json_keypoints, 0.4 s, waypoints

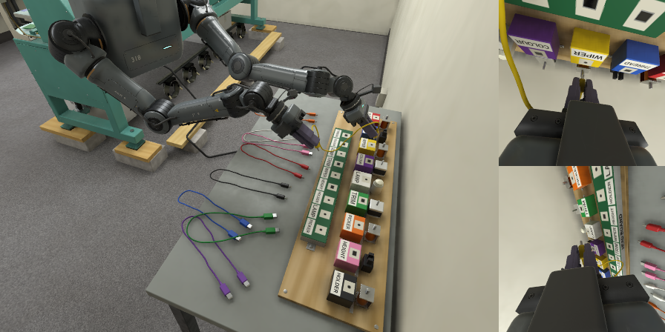R 738 79 188, 79 29 -54, -55 -6 -83, 12. L 819 359 109, 67 25 -70, -35 94 0, 12. Base. Camera 1048 -540 734, -48 53 -69, 74 67 0
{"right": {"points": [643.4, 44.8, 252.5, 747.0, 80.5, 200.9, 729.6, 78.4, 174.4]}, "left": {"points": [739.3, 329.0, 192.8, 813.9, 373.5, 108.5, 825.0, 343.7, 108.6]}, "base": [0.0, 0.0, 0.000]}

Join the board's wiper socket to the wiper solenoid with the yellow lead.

{"right": {"points": [643.9, 44.4, 253.3, 743.9, 80.0, 196.4, 732.9, 78.7, 179.8]}, "left": {"points": [739.0, 329.8, 187.7, 815.7, 368.8, 103.4, 822.7, 349.8, 103.4]}, "base": [-0.1, 0.4, 0.001]}
